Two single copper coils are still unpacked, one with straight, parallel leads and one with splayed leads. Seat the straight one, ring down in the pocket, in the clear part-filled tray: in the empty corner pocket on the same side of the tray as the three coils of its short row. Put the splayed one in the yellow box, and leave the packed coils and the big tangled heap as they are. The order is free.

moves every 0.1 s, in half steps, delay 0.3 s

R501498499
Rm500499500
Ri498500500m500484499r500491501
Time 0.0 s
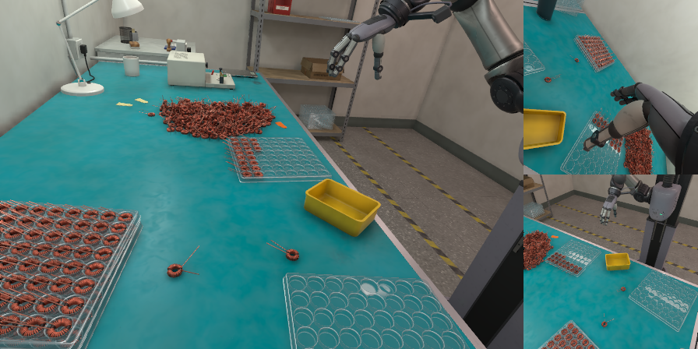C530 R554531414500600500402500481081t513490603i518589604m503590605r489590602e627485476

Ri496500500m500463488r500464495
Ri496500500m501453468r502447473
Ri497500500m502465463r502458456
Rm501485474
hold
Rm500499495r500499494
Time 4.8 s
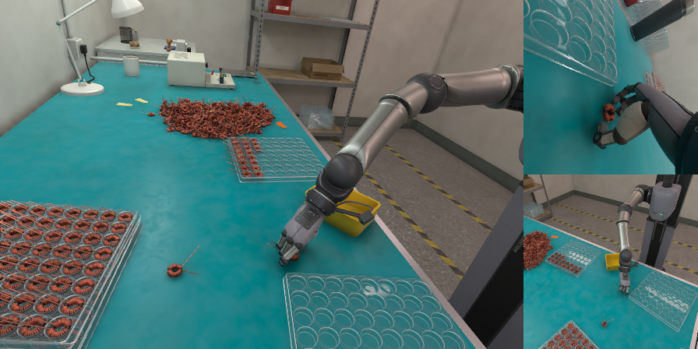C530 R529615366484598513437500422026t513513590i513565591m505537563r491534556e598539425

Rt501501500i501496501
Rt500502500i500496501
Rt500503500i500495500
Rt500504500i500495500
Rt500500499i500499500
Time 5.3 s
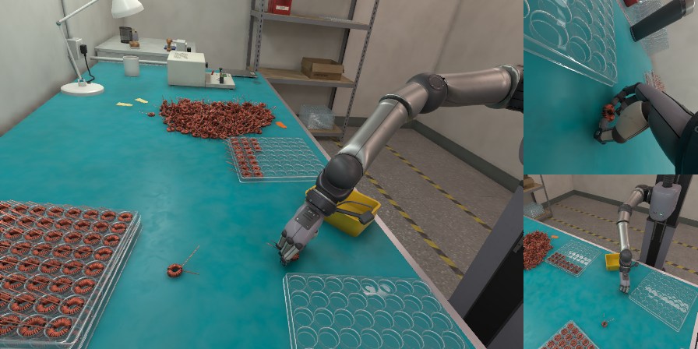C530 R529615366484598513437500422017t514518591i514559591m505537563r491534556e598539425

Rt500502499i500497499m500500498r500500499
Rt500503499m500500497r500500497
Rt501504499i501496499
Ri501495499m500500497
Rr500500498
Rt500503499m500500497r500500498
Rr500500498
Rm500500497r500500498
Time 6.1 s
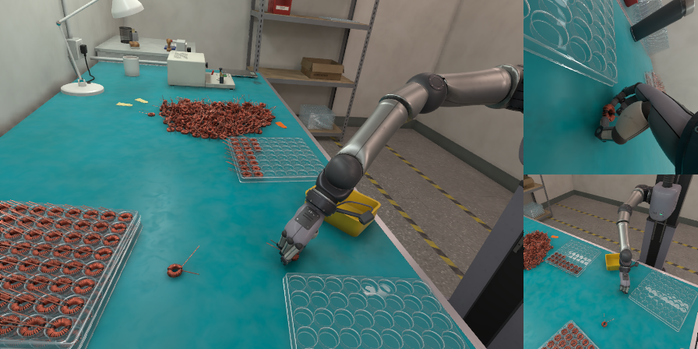C530 R529615366484598513437500422014t514521590i515557591m505537559r491534553e598539425

hold
hold
R501490501m500501499r500501499e497498509
R500472503
R502444513
R504416531t499501499i500496498r500501500
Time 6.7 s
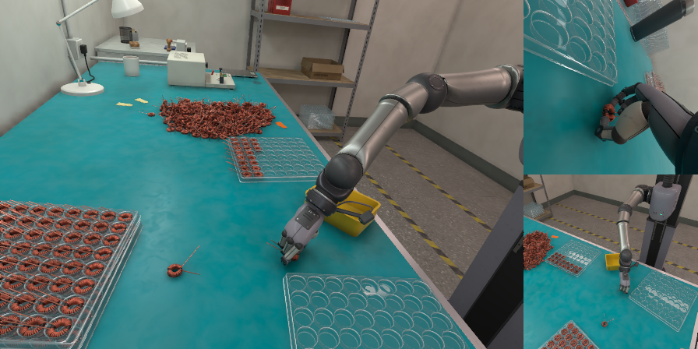C530 R529615366484598513437500422013t515521590i515557592m506537555r491534549e598539425

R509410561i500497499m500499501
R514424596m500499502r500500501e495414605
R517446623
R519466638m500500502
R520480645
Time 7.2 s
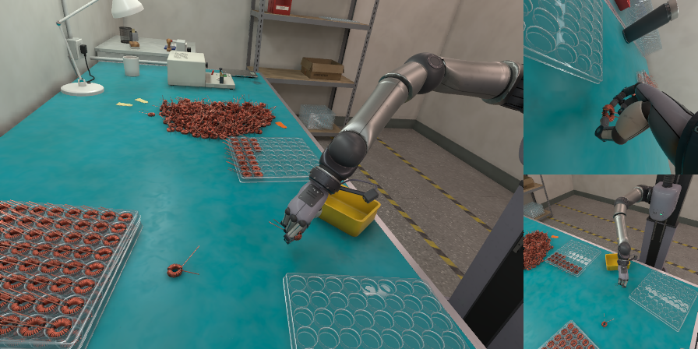C530 R530603371483598513437500422014t514521590i514557592m506537555r491535549e597530432

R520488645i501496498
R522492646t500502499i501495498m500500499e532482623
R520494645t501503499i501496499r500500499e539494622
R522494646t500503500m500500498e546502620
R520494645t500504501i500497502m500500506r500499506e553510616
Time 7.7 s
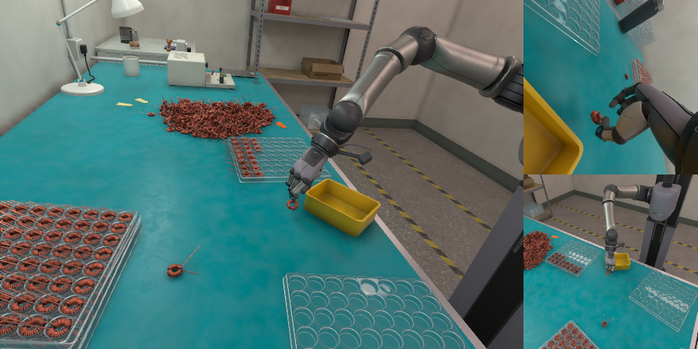C530 R533597399483598513437499422011t514522590i515554591m505537557r491535550e599518455

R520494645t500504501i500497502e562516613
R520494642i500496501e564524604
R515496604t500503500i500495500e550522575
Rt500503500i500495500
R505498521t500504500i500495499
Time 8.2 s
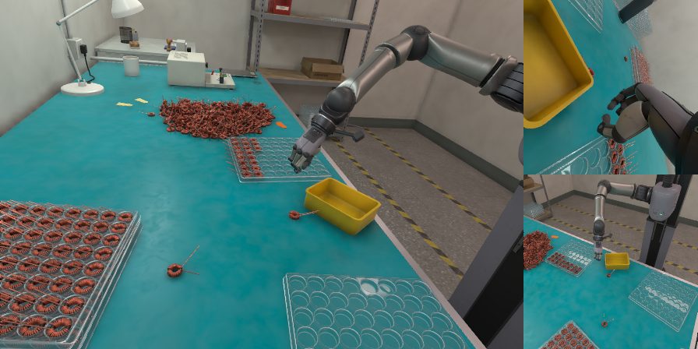C530 R537597428483598513437500422004t514527590i515549592m506537561r491534555e608518479

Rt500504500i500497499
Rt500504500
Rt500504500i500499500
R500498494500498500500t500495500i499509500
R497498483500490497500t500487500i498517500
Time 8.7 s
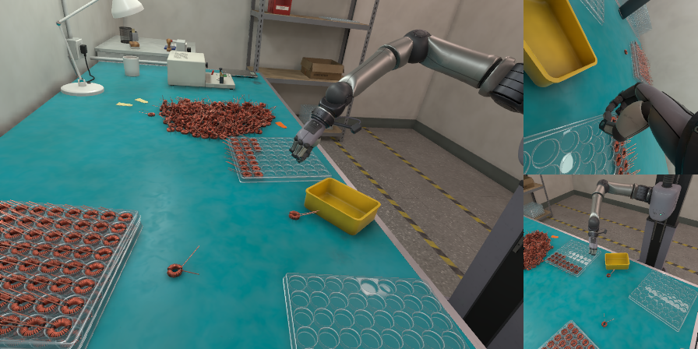C530 R538596439484598513437500422000t514532591i516543591m506537562r491534556e615521488

R493498466498480493500t499482501i497521500
R489500451498468490500t499487500
R485498437495460487500t499491500
R482498428494454486500t500496499
R481498424494452486500
R482498423494452486500
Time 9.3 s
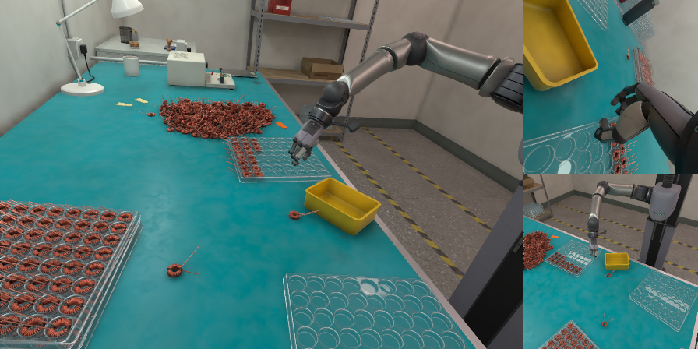C530 R537596434486598511446502416022t513516591i513565592m506537562r491534556e611524485

R482498423494452486500
R485500423494450486500
R488506420494454486500
R497520410494464489500
R506532406496476493500
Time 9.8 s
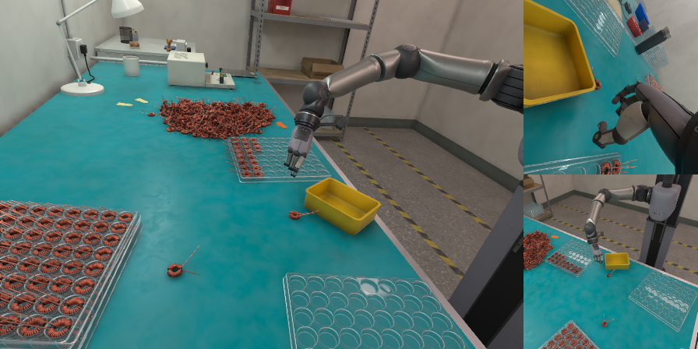C530 R533596419494600504476502403026t514513590i513566592m506537562r491534556e601532470

R513542416
R515540434
R513528460
hold
hold
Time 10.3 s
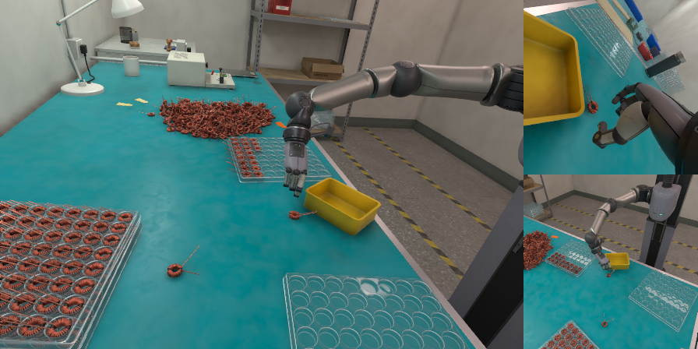C530 R532601404500600500496500400026t514513590i513566592m506537562r491534556e597539454

hold
hold
hold
hold
hold
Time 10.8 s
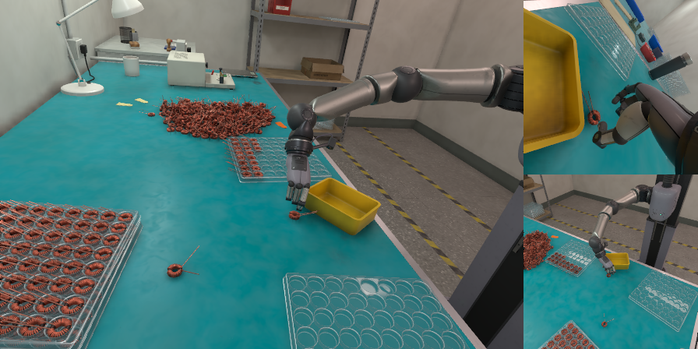C530 R534605399500600500497500400026t514513590i513566592m506537562r491534556e597541451

R503494497
hold
hold
R503498500
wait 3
R501516499
R500532500
R500548500
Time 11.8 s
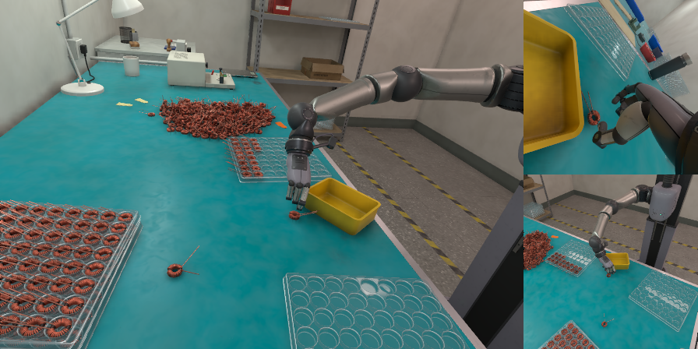C530 R534604399500600500497500400026t514513590i513566592m506537562r491534556e597540451

R500552500
R500546500
R501536499
hold
R503510497
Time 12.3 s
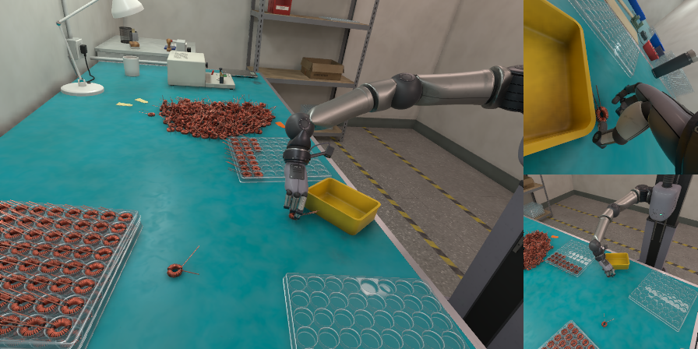C530 R533611399500600500497500400026t514513590i513566592m506537562r491534556e597544448

R501502499
Rt500504500i501496500
Ri501495500
Rt500504500i501495500
Ri500495500
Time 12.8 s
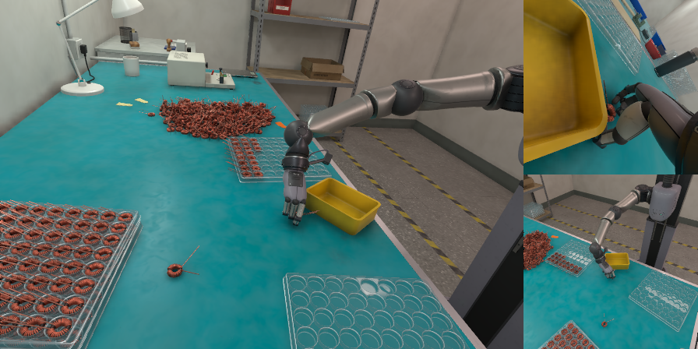C530 R533615399500600500497500400025t514514590i513565592m506537562r491534556e597548445

Rt500502500i500495500
Ri500495500
Rt501503500i501495500
Rt500504500i500497500
Rt500501499i500499499
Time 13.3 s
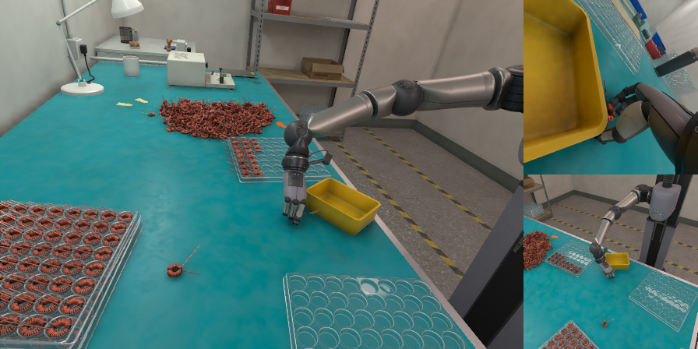C530 R533615399500600500497500400017t514518590i514558591m506537562r491534556e597548445

Rt500503499i501497499m500500497r500500497
hold
Rt500504499i500495499
Ri500495499m500500497r500500498
Rr500500498
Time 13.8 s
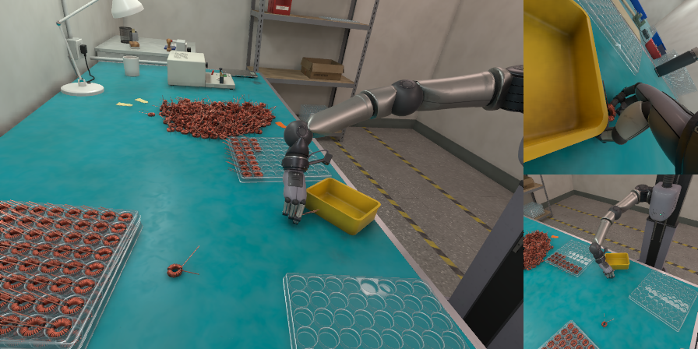C530 R533615399500600500497500400014t514520590i515556591m506537560r491534553e597548445

Rm500500497r500500498
hold
Rm500500498r500501498
R501496499
R498482496
R496462493
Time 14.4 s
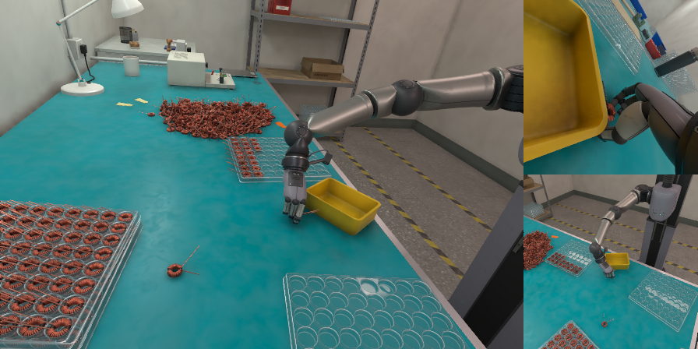C530 R533615399500600500497500400013t514521591i514556592m506537556r491534550e597548445

R490428490500504500500
R487402496500510500500i501495498m500500499r500501499
R491396527500518500500e501436566
R498404564500522500500e507440597
R507430600500526500500
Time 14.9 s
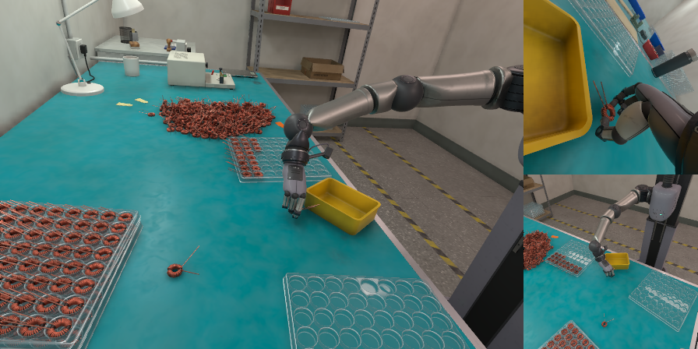C530 R532607398500600500495500400013t514521591i514556592m506537555r491535549e597542447

R514458623500526500500
R520482637500528500500
R523494642500526500500
R524500644500526500500
R524500644500526500500
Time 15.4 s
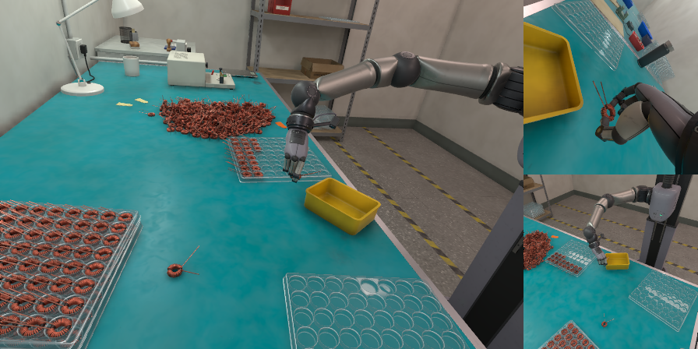C530 R532594416500600500478500402013t514521591i514556592m506537554r491536548e601533468

R524502644500528500500
R523502645500528500500
R523500645500528500500
R523502645501526499500
R523500645501526499500
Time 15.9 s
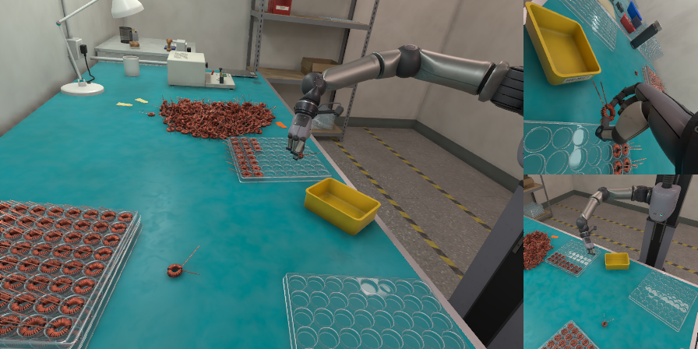C530 R537594445499600500460500408013t514521591i514556592m506537554r491536548e612530487

R523502645501526499500
R523502645500528500500
R523502645500528500500
R522508644500526500500
R521516641500526500500
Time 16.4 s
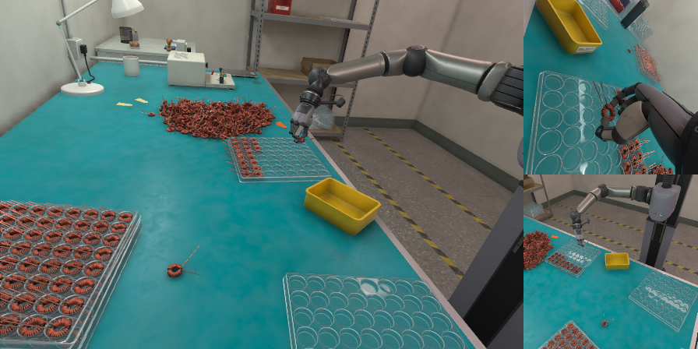C530 R541595474500600500444500417013t514521591i514556592m506537554r491536548e623531498

R521532632500526500500
R518546621500526500500
R514552596501522499500
R511550570503516500500
R506536541503510500500
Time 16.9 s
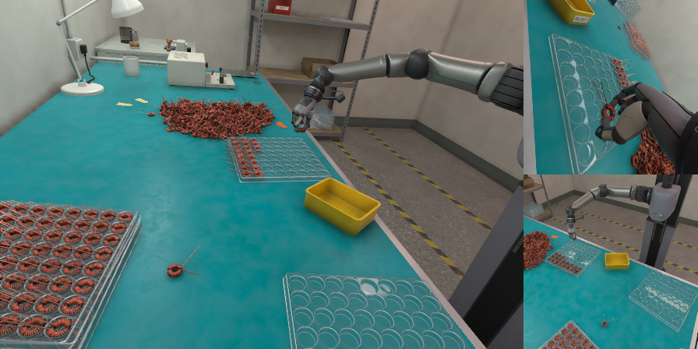C530 R546599502500600499430499428013t514521591i514556592m506537554r491536548e628534502

R503520520501506501500
hold
hold
hold
hold
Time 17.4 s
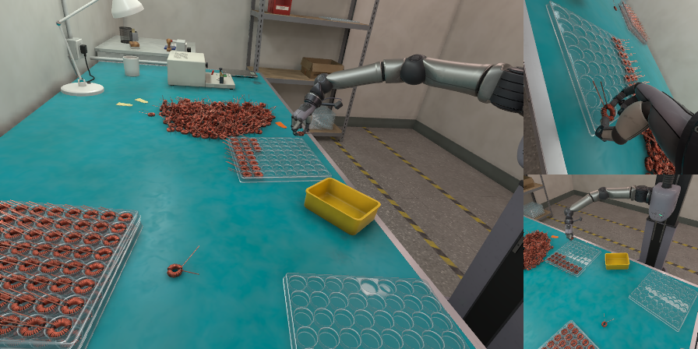C530 R547606511500600500425500434013t514521591i514556592m506537554r491536548e626538500

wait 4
R501506499
R501514499
R501518499
R501516499
R501514499
R501512499
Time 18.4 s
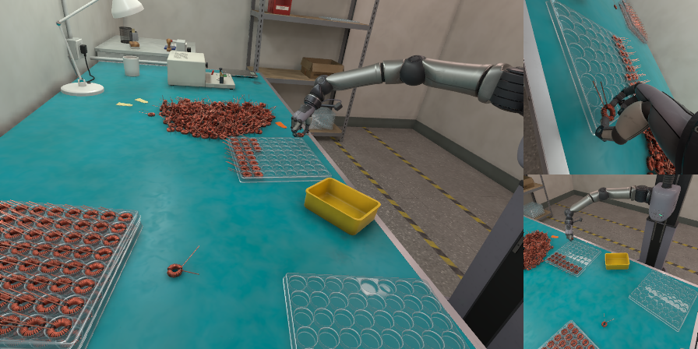C530 R547608511500600500425500434013t514521591i514556592m506537554r491536548e626538500

hold
hold
hold
hold
Rt500501499i500496498
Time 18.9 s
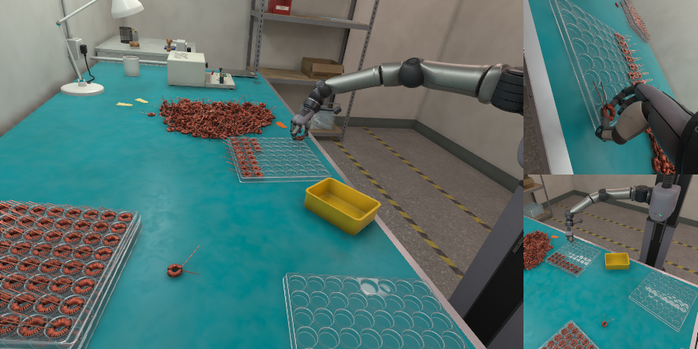C530 R547611511500600500425500434013t514521591i514556592m506537554r491536548e625540499

Rt500501500i500499500
Rt500499500i500501500
Rt500498500i500502500
Rt500496500i500503499
Rt499492501i499509500m500500503r500499503
Rt499494500i499508500m500500505r500498505
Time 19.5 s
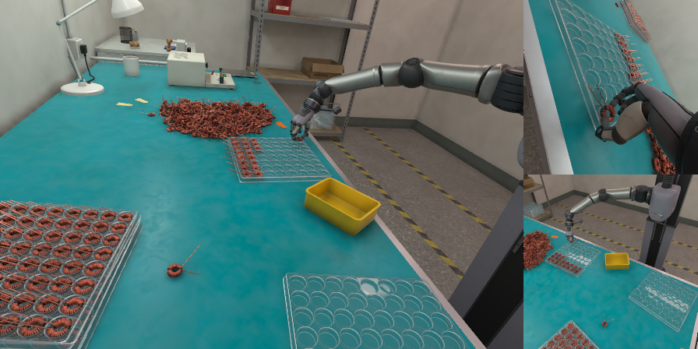C530 R547611511500600500425500434014t514520591i514557592m506537554r491536548e625540499

Rm500499506r500498505
Rm500500505r500499504
hold
R501494499
R500478497m500500501r500500501
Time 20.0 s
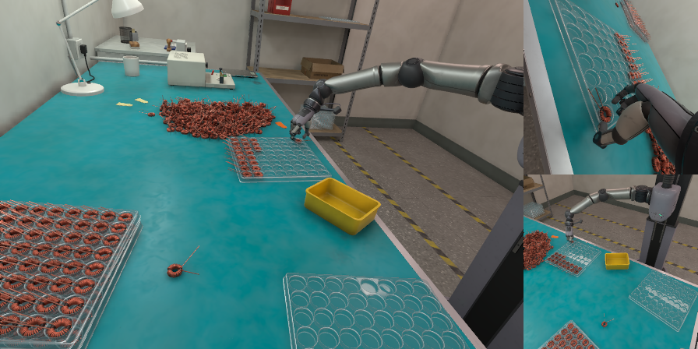C530 R547611511500600500425500434025t513513591i513566592m506536560r491534554e625540499

R501456496
R498426490
R497404483t500496500i499504500
R494398478t500491507i499512510
R494408475t500487512i499518514
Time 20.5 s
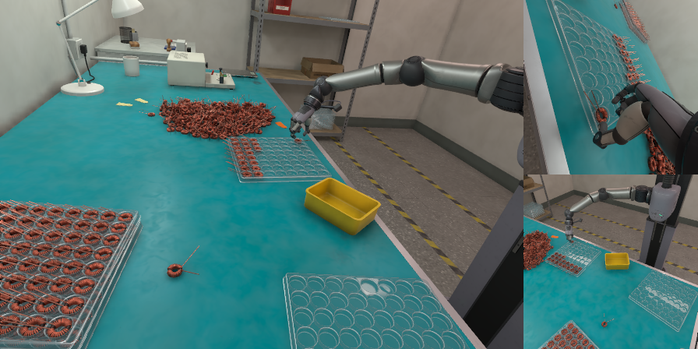C530 R547606511500600500425500434026t513513591i513566592m506537562r491534555e626537500

R495436479t499482511i501518509
R498464487t500486506
Rt500491501
hold
hold
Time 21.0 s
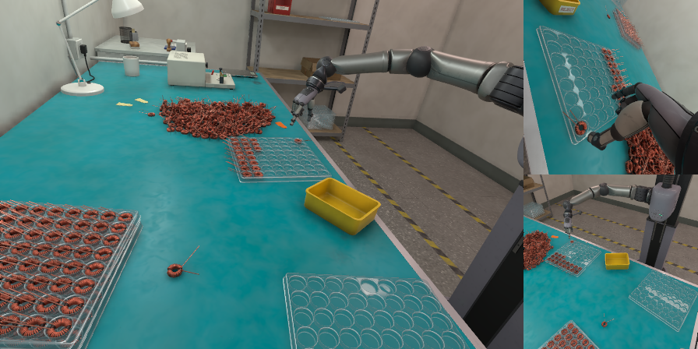C530 R545590507500600500425500434057t513493604i513589604m506537562r491534555e630532503

hold
Rt503501501i500502499m500500501
Rt521514502i503512495m499502515r500499506
Rt543543494i508524486m498524538r499506527
Rt543567477i510527481m498567537r495540545
Rt524567469i510520483m500589505r490583523
Rt503545475i508511488r491583494
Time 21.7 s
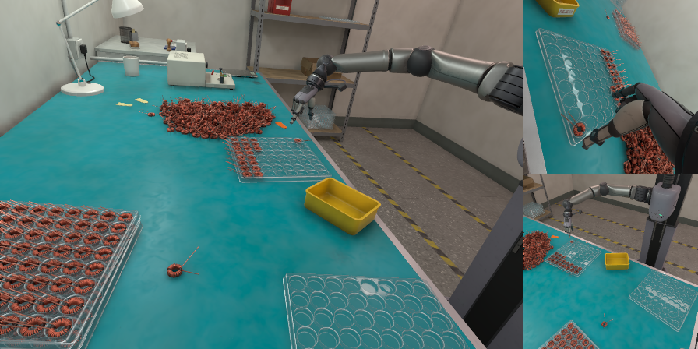C530 R545590507500600500425500434056t526497605i515595602m505537572r491532560e630531503

Ri506508490m502533478r495547481
Rt494508496m501511489r498517484
Rt497504498
hold
R497494483499500501500t500501499i499495505m500494507r501491509
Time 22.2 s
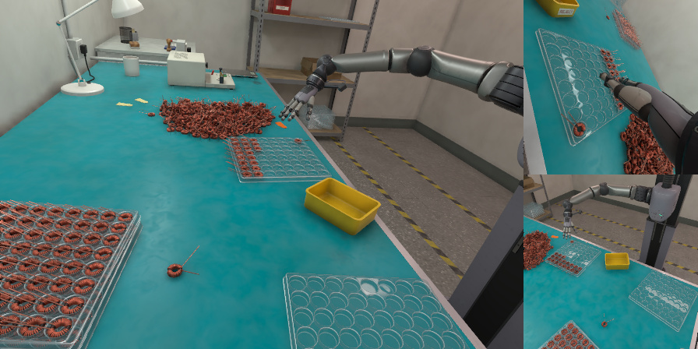C530 R545590507500600500425500434041t560571574i528620582m505629585r481619584e630531503

R489488459497502503500i499492508m500490510
R478480427496504507500m500492508r501491509
R470472398493506510500i499495504m500494504r502487510
R464466378493508513500i499496502m500496503r501495504
R462464365492508514500i499496502m500495502r501494504
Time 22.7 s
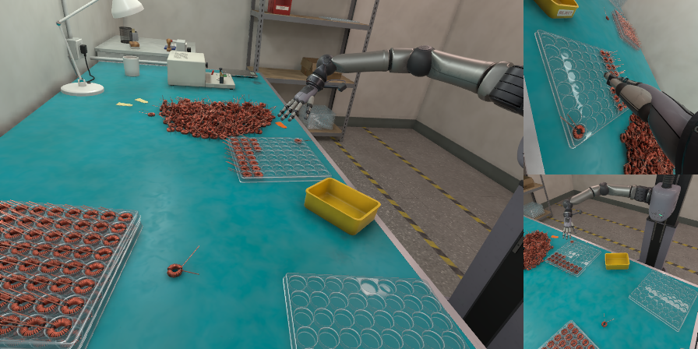C530 R544589504499600499424499435032t558574573i528613589m505622593r481615588e631531503

R460462361491508516500i499495502m500495502r501496502
R460462358489508514500i501506494m500506494r500499501e478488485
R459464360489508514500t499501500i500499500m500498501r500497502
R457464358489508514500t497502499i499495503m500493504r501494503
R459466357491508516500i499491506m500489506r501493504
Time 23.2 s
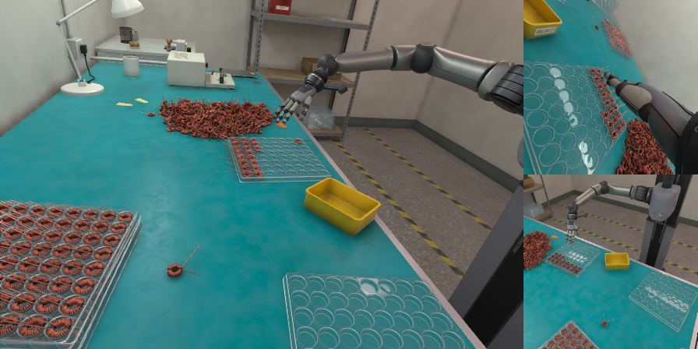C530 R536583480490599495422489439022t558574573i526605595m505612600r483605596e629528502

R459466357491508516500m500493504r501494503
R460468358492508514500t502498501i500501500m500502499r499503498
R460468358491508513500t503498501r499505497
R460470358489508514500
R459470357489508514500
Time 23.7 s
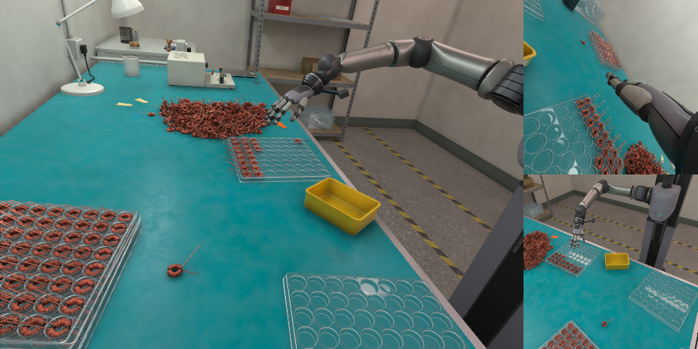C530 R527577455481598490420479444015t555576572i526601597m505606603r484599600e622524496

R457472358491508516500
R460474358491508513500
R462474363492508514500
R460470364492508514500
R457466364492508517500
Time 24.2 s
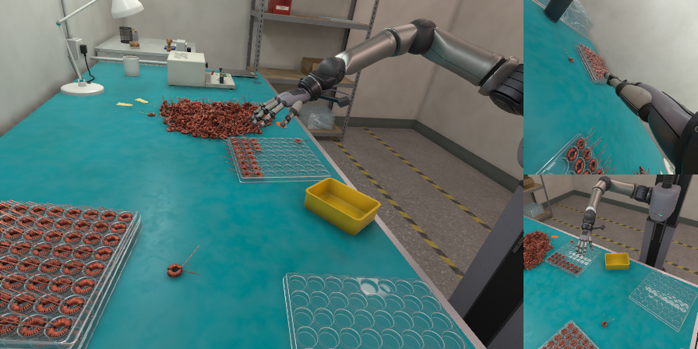C530 R518571427471595485419468450020t558574573i526603596m505610601r483603597e610512479

R456466360491508516500
R456472357491508516500
R457474356491508516500
R459476354491508516500
R460478356491508516500
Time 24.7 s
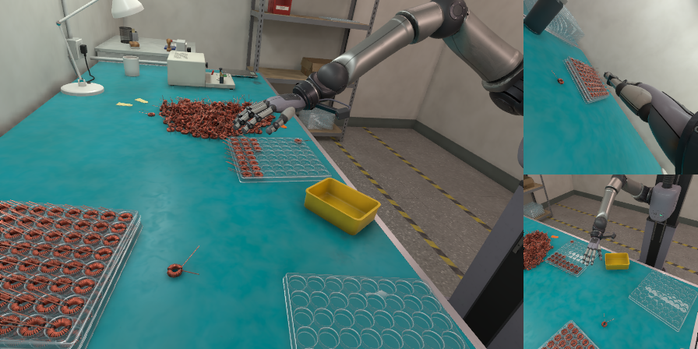C530 R508566398461590481420457458020t558574573i526603596m505610601r483603597e604502437

R466480367492508514500
R472482383492506512500
R480486413495504509500
hold
hold
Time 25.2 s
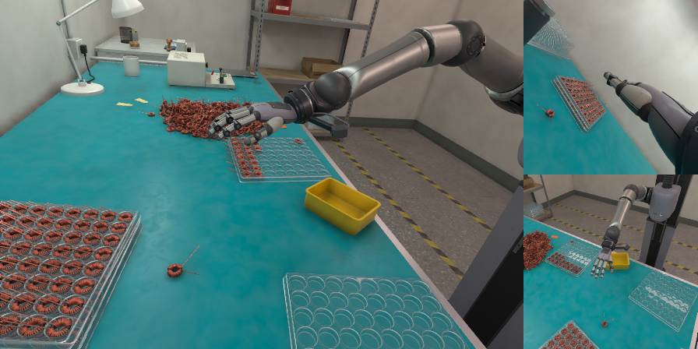C530 R499562370451585479423447465020t558574573i526603596m505610601r483603597e603518416

hold
hold
R500498500499500501500
hold
hold
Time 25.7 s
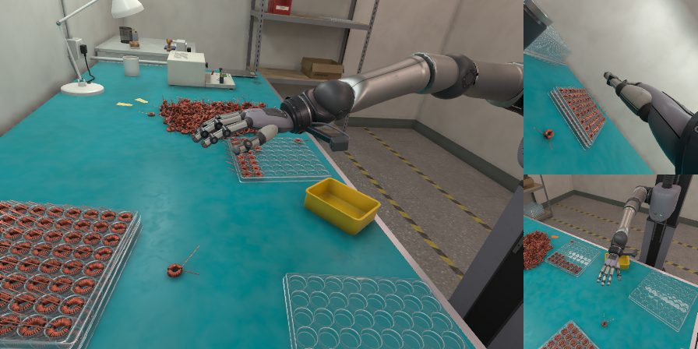C530 R497561362449583478424444467020t558574573i526603596m505610601r483603597e602527414

hold
R503500500
R503506500e501506499
R503518500e501516499
R503532500e500530500
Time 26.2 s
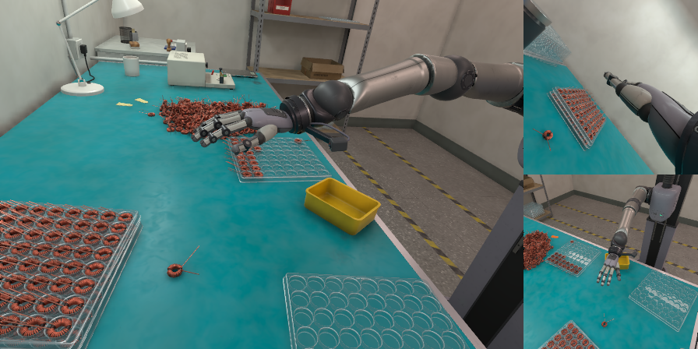C530 R496561362448583477424444467020t558574573i526603596m505610601r483603597e602528414

R503546500e500544500
R503558500e500556500
R503562500e501562499
R503562500e501564499
R503562500e500564500
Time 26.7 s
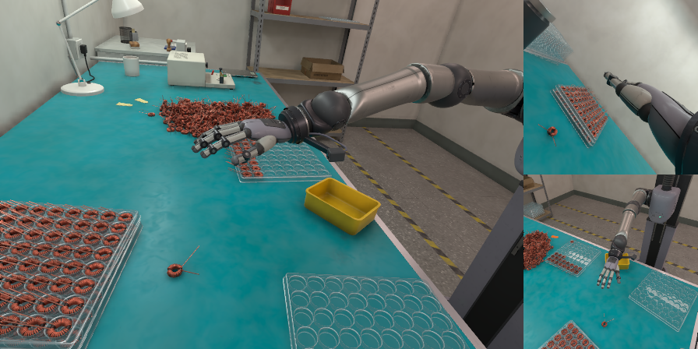C530 R496566362448583477424444467020t558574573i526603596m505610601r483603597e602532414

R503560500e500562500
R503558500e500562500
R503562500e500564500
R501560499e501566499
R501558499e500562500
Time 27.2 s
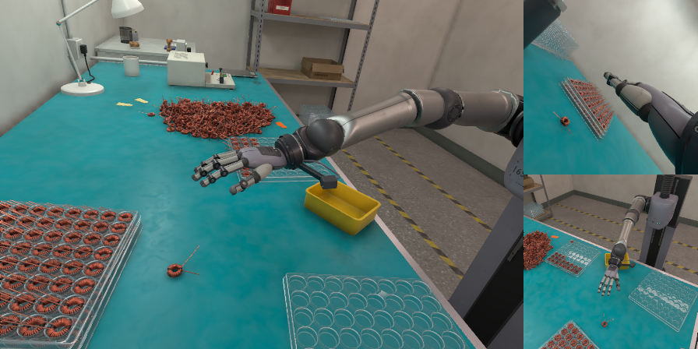C530 R496580362448583477424444467020t558574573i526603596m505610601r483603597e602546414

R501546499e501550501
R503538500e500542500
R503544500e500546500
R503548500e500550500
R503554500e500556500
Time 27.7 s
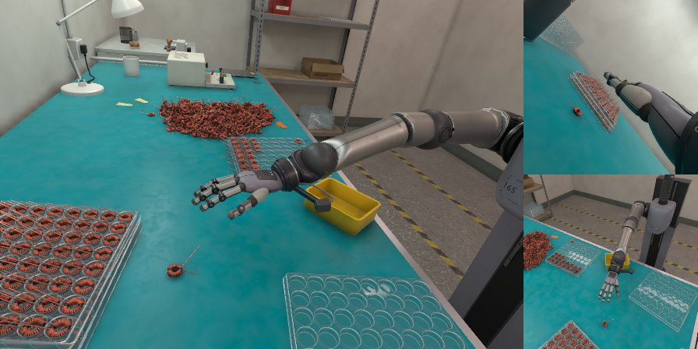C530 R496591362448583477424444467020t558574573i526603596m505610601r483603597e602556414

R503554500e500558500
R501558501e500560500
R503556500e500560500
R503556500e500560500
R501548499e501556501
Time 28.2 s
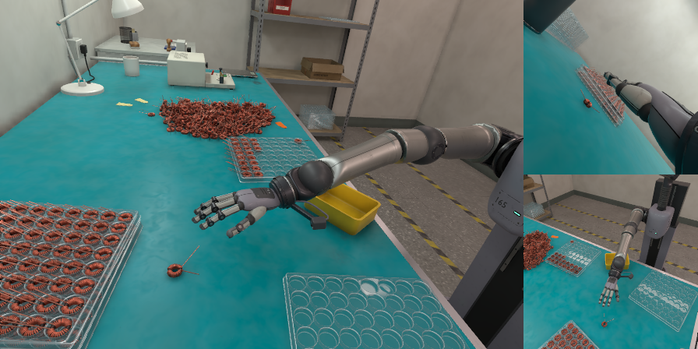C530 R496602362448583477424444467020t558574573i526603596m505610601r483603597e602568414

R503538500e500546503
R503524500
hold
hold
hold
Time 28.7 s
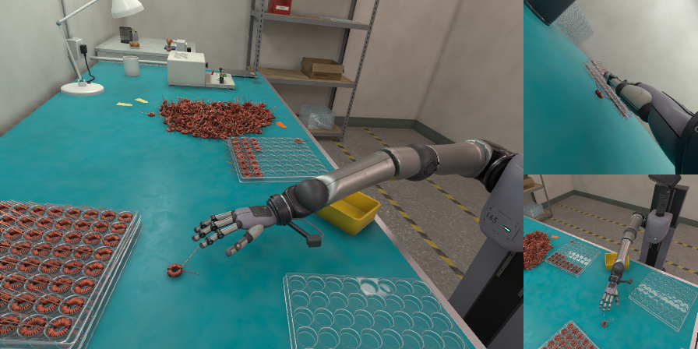C530 R496611362448583477424444467020t558574573i526603596m505610601r483603597e602577414

hold
R500508500
R500514497
R500520497
R501520499
R504518501501500499500
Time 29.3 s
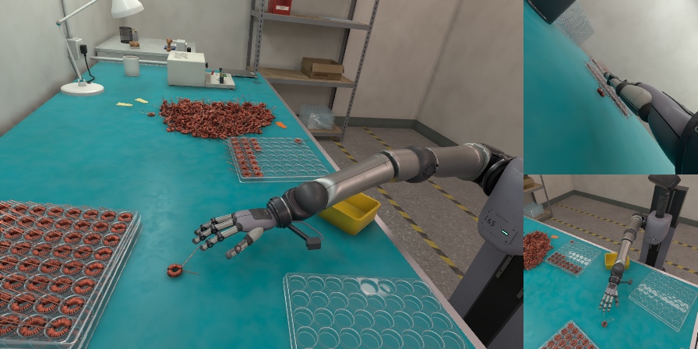C530 R497612362448583477424444467020t558574573i526603596m505610601r483603597e602580414

R506516505503500497500
R509516505503500494500
R509516505504500493500
R509516505504500493500
R506516505504500493500
